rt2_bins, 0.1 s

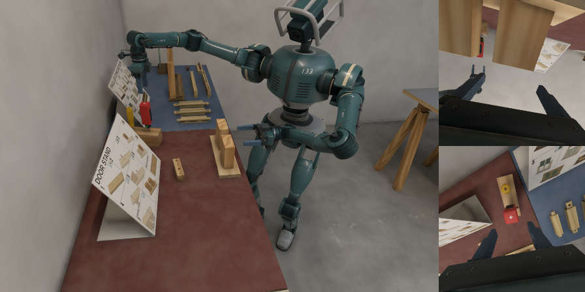R 478 -543 304, -1 -1 -100, -86 -51 1, 64. L 345 -87 164, 70 -71 0, 71 70 0, 110. Base. Camera 1243 400 822, -68 -46 -58, -58 81 3

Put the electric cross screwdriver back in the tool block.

0 128 128 129 128 128 128 107 124 133 128 128 128 128 0 128 128 128
